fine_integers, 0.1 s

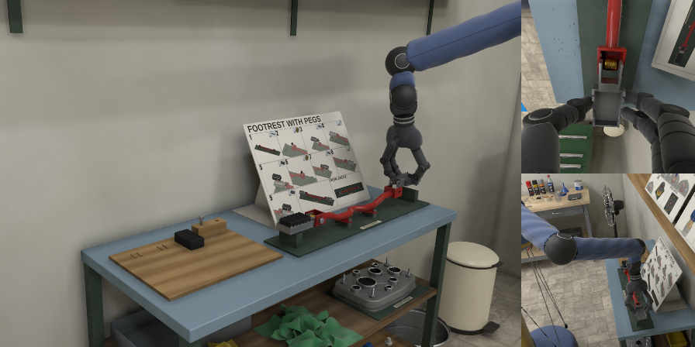R 564 -725 923, -7 -25 -97, 95 -31 1, 44, tips 0 -34 176, 15 32 178, -15 32 178. Camera 231 864 1370, 45 -85 -28, -88 -48 3
56445,-72522,92275,23966,17411,-3056,4362,0,-3404,17615,1517,3211,17783,-1517,3205,17787

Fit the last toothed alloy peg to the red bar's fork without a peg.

56477,-72516,92085,23972,17412,-3058,2863,0,-2040,17243,1517,2046,17507,-1517,2046,17502
